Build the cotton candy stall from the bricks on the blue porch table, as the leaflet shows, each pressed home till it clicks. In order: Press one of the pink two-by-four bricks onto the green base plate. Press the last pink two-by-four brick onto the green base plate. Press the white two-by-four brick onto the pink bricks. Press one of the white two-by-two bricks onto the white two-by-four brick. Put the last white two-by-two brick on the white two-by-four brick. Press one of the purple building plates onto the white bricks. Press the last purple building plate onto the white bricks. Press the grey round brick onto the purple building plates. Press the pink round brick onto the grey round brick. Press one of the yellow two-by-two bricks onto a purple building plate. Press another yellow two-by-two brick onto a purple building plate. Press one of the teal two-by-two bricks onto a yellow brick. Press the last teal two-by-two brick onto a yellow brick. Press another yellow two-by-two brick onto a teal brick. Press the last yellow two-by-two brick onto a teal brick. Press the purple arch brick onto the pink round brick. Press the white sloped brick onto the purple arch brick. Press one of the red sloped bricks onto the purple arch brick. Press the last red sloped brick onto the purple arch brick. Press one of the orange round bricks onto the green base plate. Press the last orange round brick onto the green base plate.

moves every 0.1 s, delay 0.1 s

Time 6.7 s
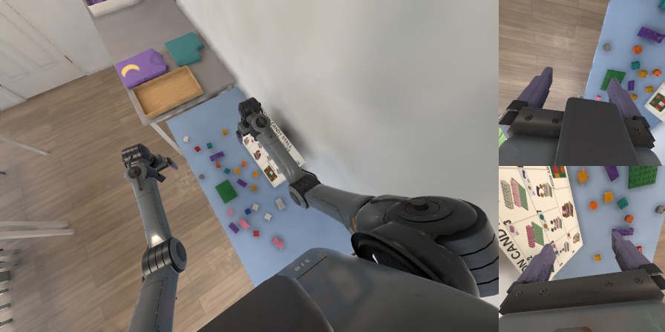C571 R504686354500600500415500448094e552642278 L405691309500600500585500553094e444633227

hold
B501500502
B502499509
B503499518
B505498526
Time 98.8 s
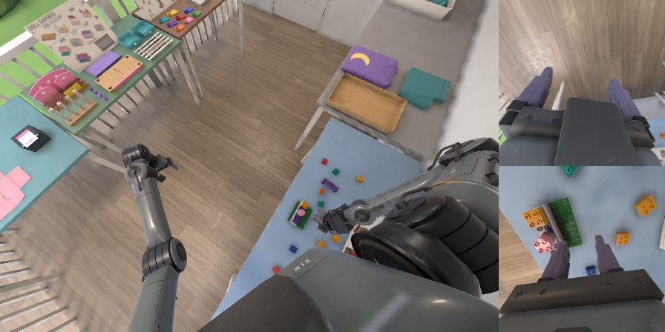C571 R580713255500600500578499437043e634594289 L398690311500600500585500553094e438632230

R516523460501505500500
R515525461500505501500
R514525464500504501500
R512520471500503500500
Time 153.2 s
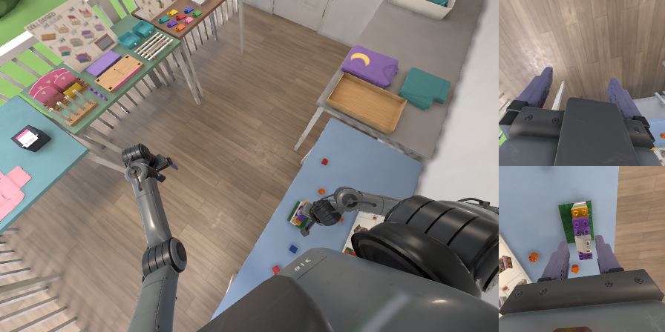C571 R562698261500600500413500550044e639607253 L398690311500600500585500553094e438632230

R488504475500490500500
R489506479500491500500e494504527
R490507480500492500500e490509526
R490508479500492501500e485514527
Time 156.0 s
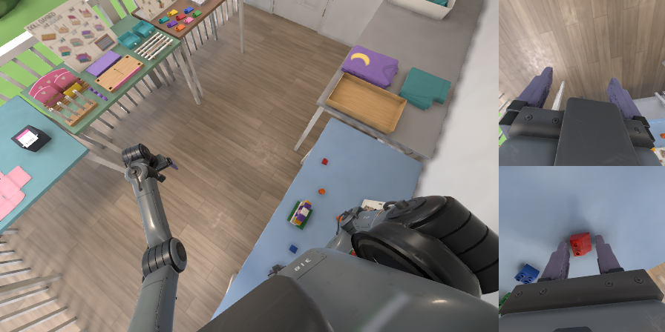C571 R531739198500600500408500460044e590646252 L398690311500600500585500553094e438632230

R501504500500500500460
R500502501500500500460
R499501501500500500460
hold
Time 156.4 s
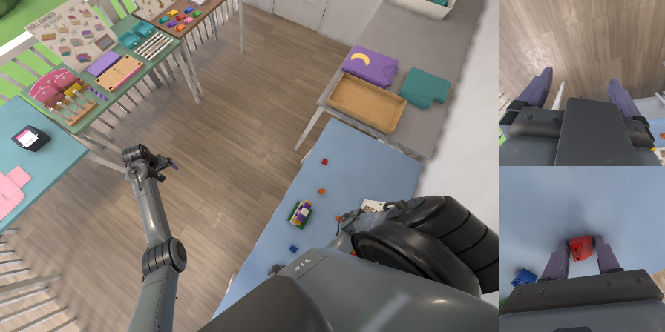C571 R531742198500600500408500460044e590646251 L398690311500600500585500553094e438632230

R500500500500500500462
hold
R500498500
R500488500
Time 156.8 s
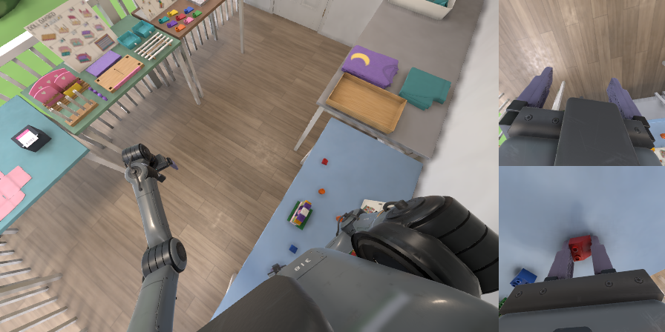C571 R531742198500600500408500460031e590646251 L398690311500600500585500553094e438632230

R500478501500499500500
R502474505500495500500
R505474509500491500500
R508477517500484500500
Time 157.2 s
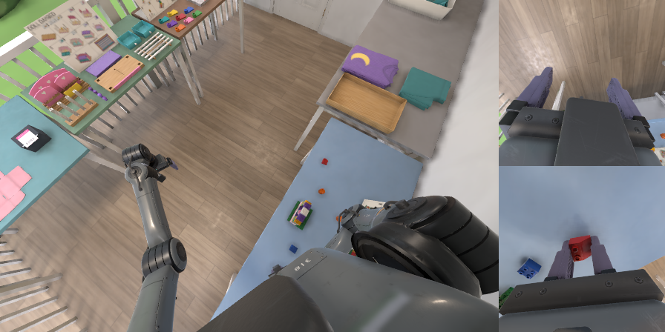C571 R531733198500600500410500457031e591646256 L398690311500600500585500553094e438632230

R511479523500477500500
R513480528500473500500
R513480529500472500500
R513480529501472500500
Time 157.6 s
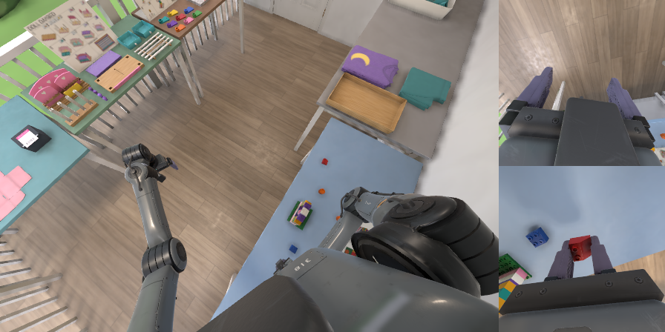C571 R536723208499600500428499431031e594642271 L398690311500600500585500553094e438632230

R514481529501471499500
R514482529500471499500
R514482528500472500500
R513483529500472500500
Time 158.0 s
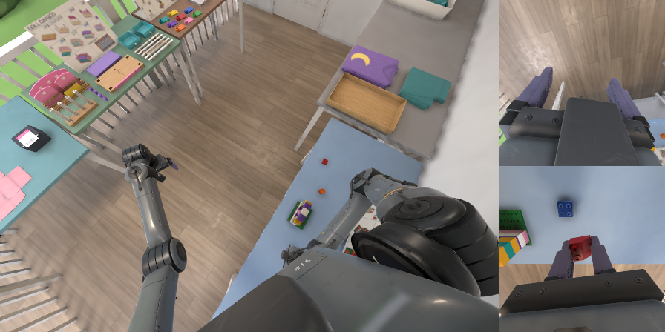C571 R542714221500600500465500406031e601633284 L398690311500600500585500553094e438632230

R512484530500472500500
R515484528500472499500
R514485528500471500500e527475504
R513486529500471500500e524476503
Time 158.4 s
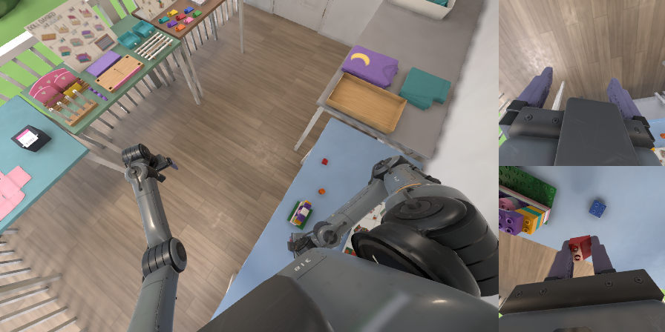C571 R548707234500600500509500400031e613622289 L398690311500600500585500553094e438632230

R513487530500472500500
R515488528500472499500
R514489528500472499500
R513493528500473500500
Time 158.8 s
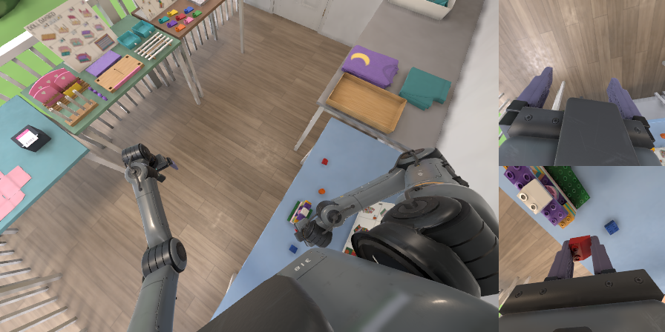C571 R554700247500600500551500414031e622611292 L398690311500600500585500553094e438632230

R513499526500475500500
R510505520500480500500
R505509513500487500500
R502506506500494500500
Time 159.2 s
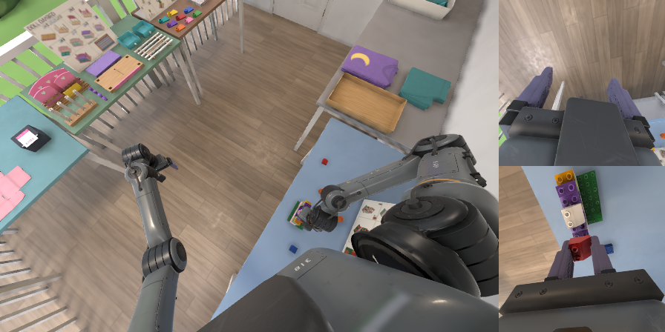C571 R559700258500600500580500439031e625601296 L398690311500600500585500553094e438632230

R501502502
hold
R500500500500500500500
R500501500
R500505499
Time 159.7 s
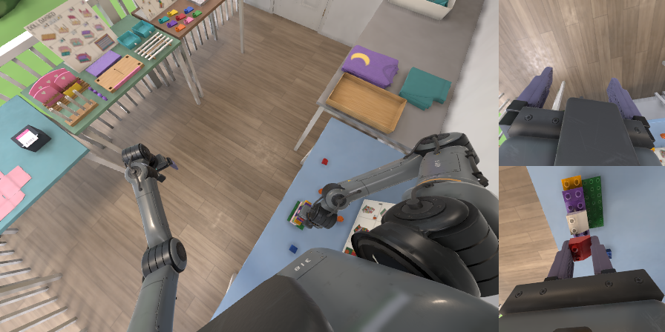C571 R560701260500600500583500444031e625600297 L398690311500600500585500553094e438632230

R499509498
R499510498
R500509500
R500508500
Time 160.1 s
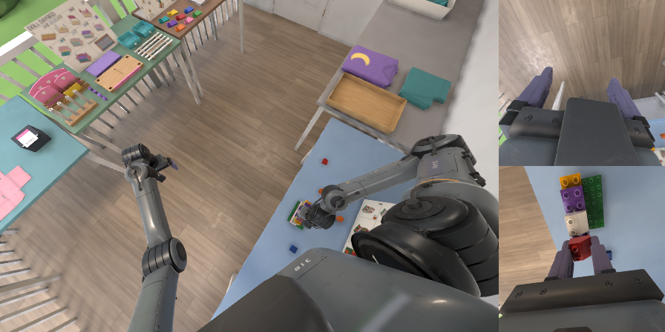C571 R560705259500600500583500444031e625602296 L398690311500600500585500553094e438632230

R500508501
R500507501
R501505500
R501505500
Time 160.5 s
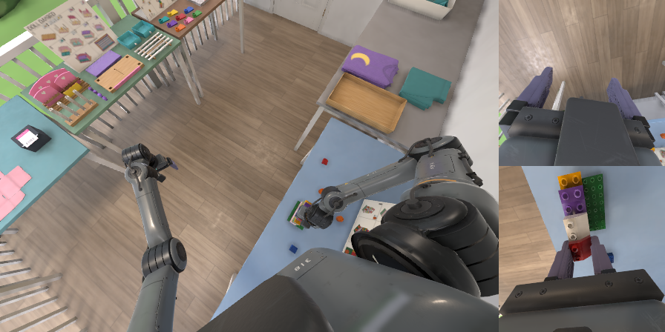C571 R560708260500600500583500444031e624604296 L398690311500600500585500553094e438632230

R500505500
R500506500
R500507500
hold
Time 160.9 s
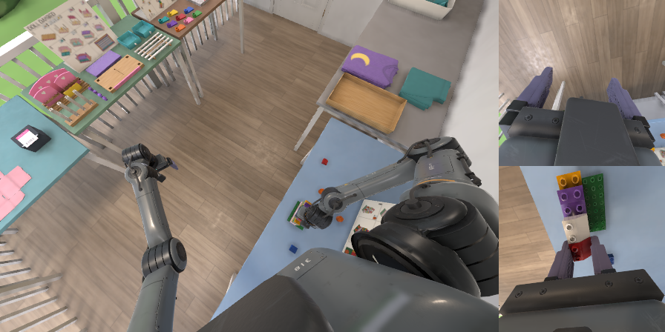C571 R560710260500600500583500444031e624604295 L398690311500600500585500553094e438632230

hold
R500503500
R500501500500500500513
R500500500
hold
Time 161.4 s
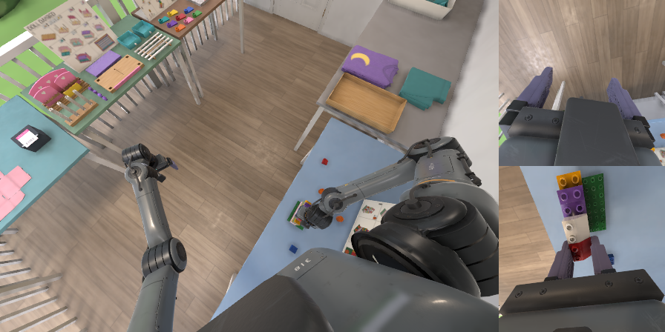C571 R560710260500600500583500444031e624604295 L398690311500600500585500553094e438632230

hold
R500498500
R500486501
R501475502
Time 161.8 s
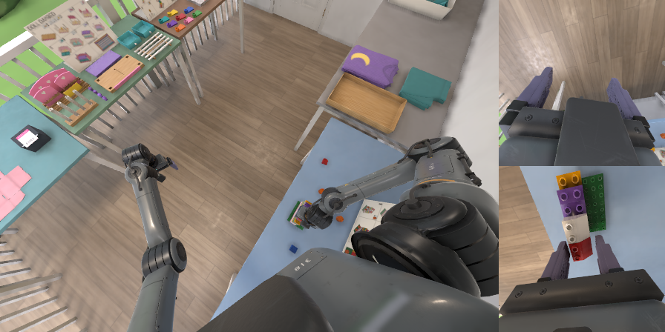C571 R560709259500600500583500444044e624604295 L398690311500600500585500553094e438632230

R505475507
R509481514
R517487527500499500500
R524493538
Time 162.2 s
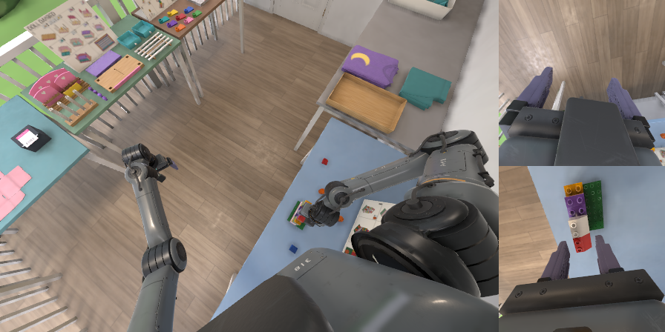C571 R562699263500600500583500444044e628596297 L398690311500600500585500553094e438632230

R528499543500499500500
R529505544500498500500
R529511544
R528515544500499500500
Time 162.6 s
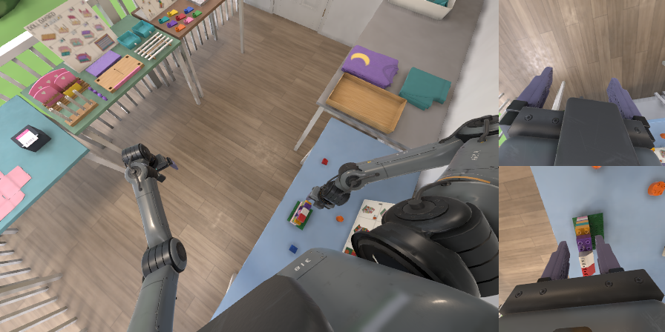C571 R574699281500600500584500446044e633580297 L398690311500600500585500553094e438632230

R527516543500499500500
R527518543500498500500
R528519543
R527520542500499500500
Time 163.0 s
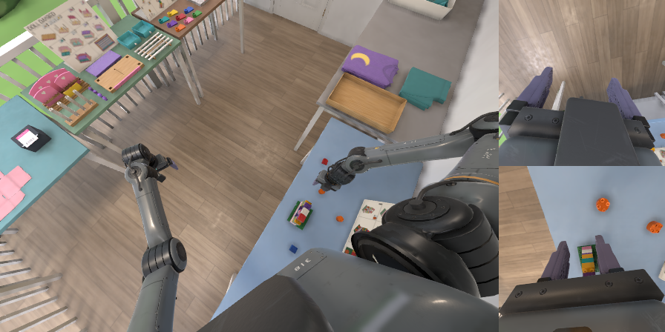C571 R587706300500600500585500448044e634576297 L398690311500600500585500553094e438632230

R527521541500499500500
R527521541
R526522541501499500500
R526523541501498500500
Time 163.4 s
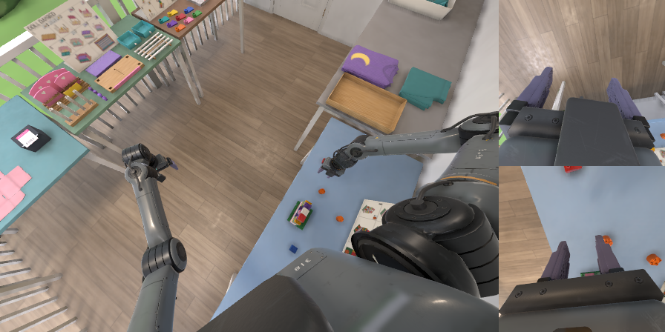C571 R599715319500600499586500449044e632581298 L398690311500600500585500553094e438632230

R526523540
R525522538500499499500
R520518531500499499500e483521508
R514512522
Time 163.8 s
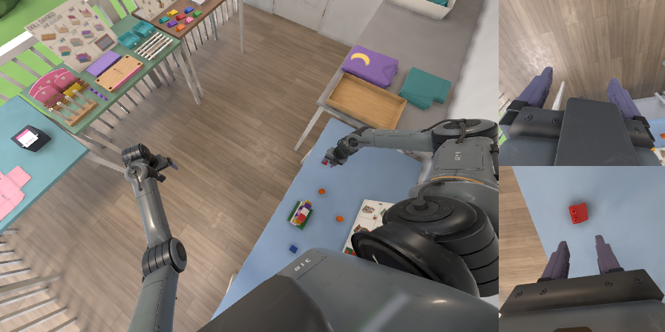C571 R611726337500600499587500451044e626592301 L398690311500600500585500553094e438632230

R508506512
hold
hold
hold
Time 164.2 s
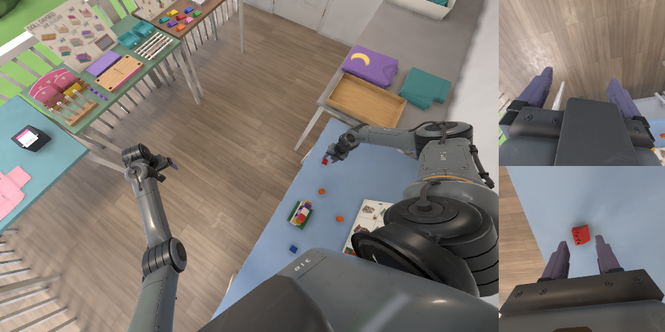C571 R614729343500600500587500451044e622596303 L398690311500600500585500553094e438632230

R500508501500499500500
R500517501500498500500
R499520499500498500500
R500519499
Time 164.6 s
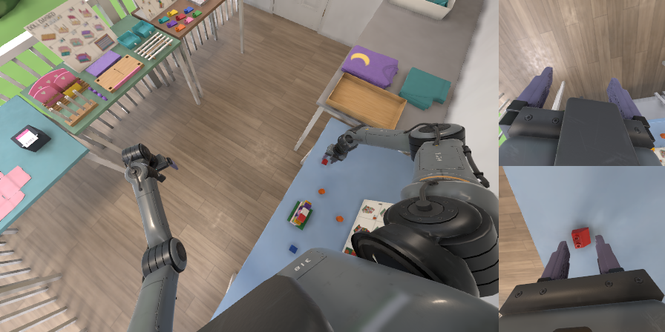C571 R614733343500600500588500453044e620600303 L398690311500600500585500553094e438632230

R501516500
R500513500
R500509500
R500505500
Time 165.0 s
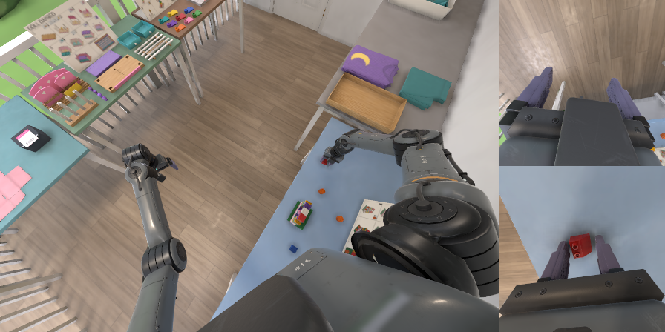C571 R614740343500600500589500454044e615607303 L398690311500600500585500553094e438632230

hold
hold
R500500500500500500460
R500500500500500500460
R500500500500500500460
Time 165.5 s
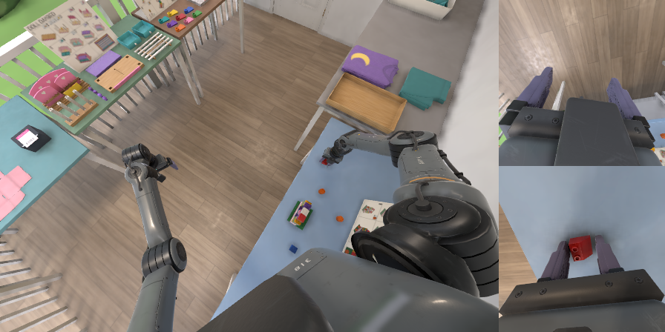C571 R614742343500600500589500454044e614608303 L398690311500600500585500553094e438632230

hold
R500500500500500500469
hold
R500498500
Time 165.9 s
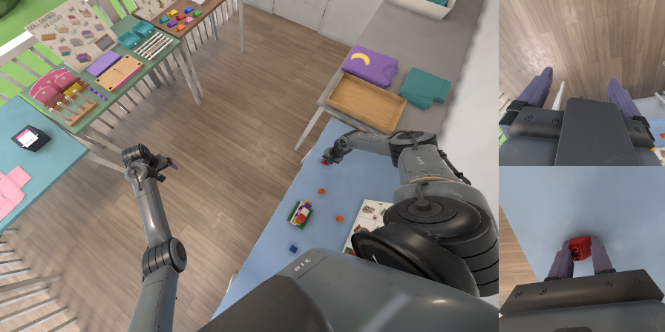C571 R614742343500600500589500454031e614608303 L398690311500600500585500553094e438632230

R500488500
R500477499
R497471495
R491472487500501500500
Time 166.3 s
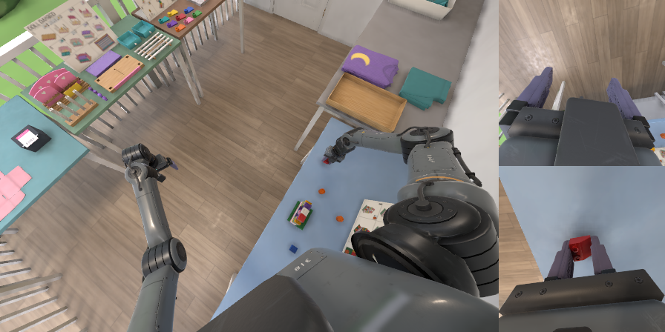C571 R614735343500600500589500453031e618603303 L398690311500600500585500553094e438632230

R484474475
R478475465500501501500
R476475461500502501500
R475476461
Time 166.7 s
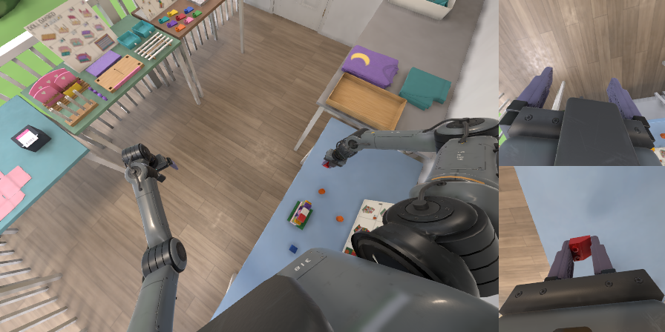C571 R606722330500600501588500452031e628589300 L398690311500600500585500553094e438632230

R474477461499502500500
R473478459499502500500
R473479459500502500500
R474480459
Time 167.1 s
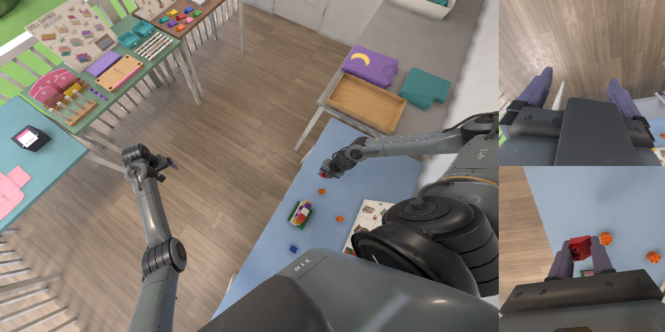C571 R595712313500600501586500449031e633580298 L398690311500600500585500553094e438632230

R474482458499502501500
R473483458499502501500
R473484457500502500500
R472485457
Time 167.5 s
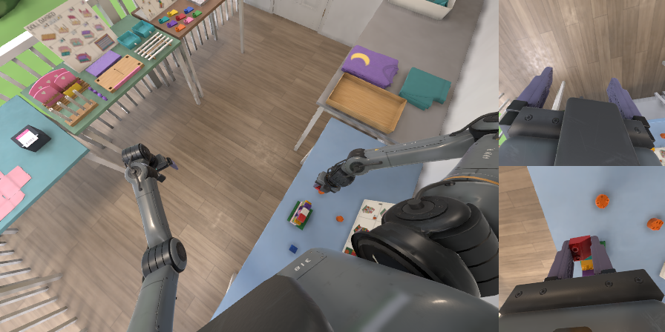C571 R583703294500600500585500447031e634576297 L398690311500600500585500553094e438632230

R473488459500502500500
R476493462
R482501471499501500500
R488508482
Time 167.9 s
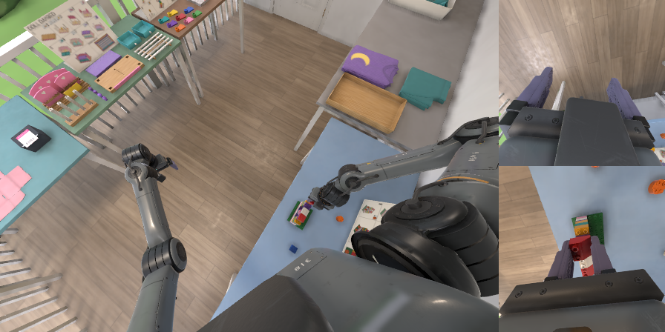C571 R571699276500600500583500444031e633583297 L398690311500600500585500553094e438632230

R495507492
R499502497
R500500500
hold
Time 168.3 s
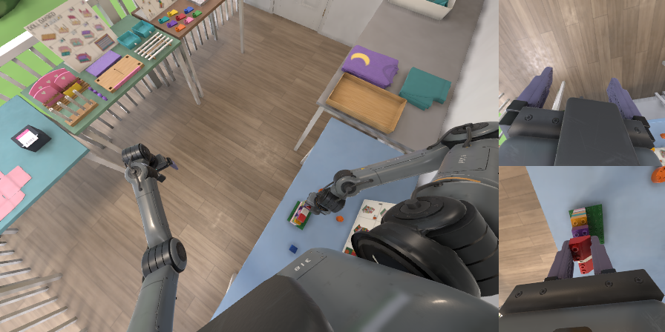C571 R569701273500600500583500444031e631588296 L398690311500600500585500553094e438632230

R500501500
R500505501e497502503
R500509501
R500510502
R501510500
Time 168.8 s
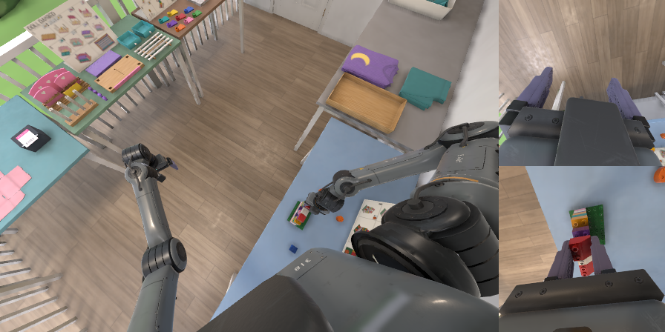C571 R569703273500600500583500444031e630589297 L398690311500600500585500553094e438632230

R500509499
R499508499
R499506500
R500505500
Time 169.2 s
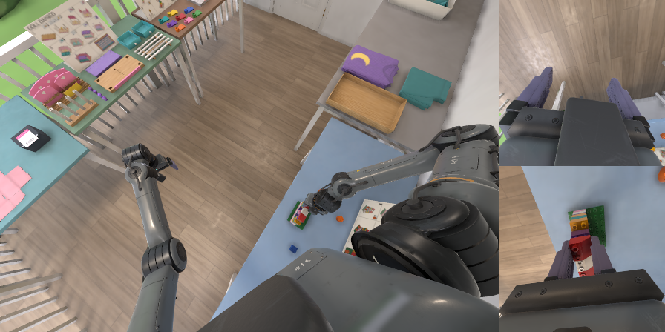C571 R569707273500600500583500444031e630592297 L398690311500600500585500553094e438632230

R500505500
R500505500
R500507500
R500507500
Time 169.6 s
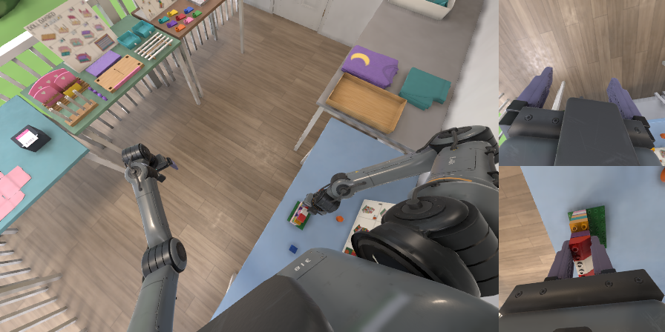C571 R569709273500600500583500444031e629593297 L398690311500600500585500553094e438632230

hold
hold
R500504500
R500501500500500500513
hold
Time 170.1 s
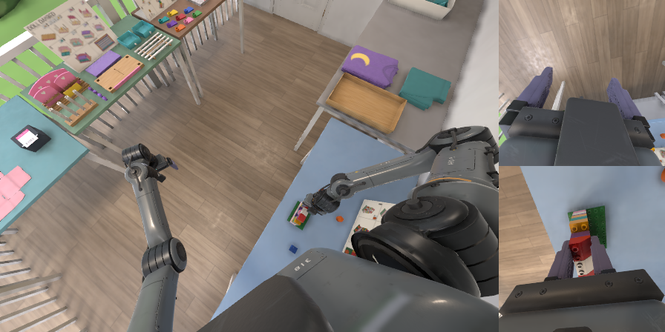C571 R569709273500600500583500444031e629593297 L398690311500600500585500553094e438632230

hold
hold
hold
hold
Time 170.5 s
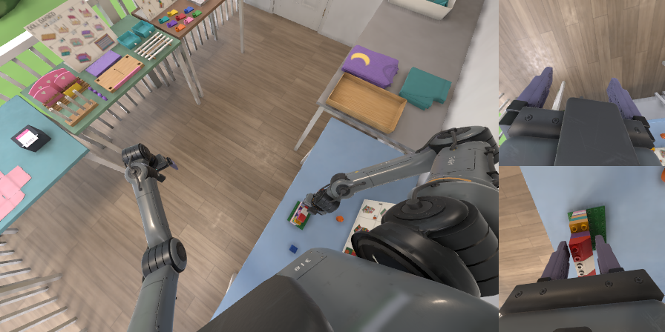C571 R569710273500600500583500444044e629593297 L398690311500600500585500553094e438632230

R500497500
R500487500
R501477501500501500500
R505476503499503501500
